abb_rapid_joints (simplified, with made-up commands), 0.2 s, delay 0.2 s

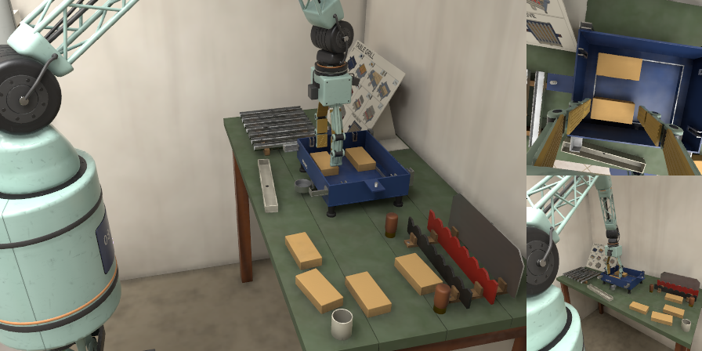R joints -26 52 101 0 26 23, 742 347 101, 1 0 -100, 6 -100 0, 115. Torso joints 227. Base. Camera 337 -987 795, 13 86 -49, 99 -17 -3
MoveAbsJ [-26.0,52.0,101.5,-0.3,26.2,23.1], v10, fine, tool0;
g_MoveTo 115.4;
Set_torso [227.3];
Set_base [0.0,0.0,0.0];

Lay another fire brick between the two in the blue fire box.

MoveAbsJ [-22.5,46.4,109.1,-0.4,24.6,18.9], v300, fine, tool0;
Set_base [0.1,-0.1,0.0];
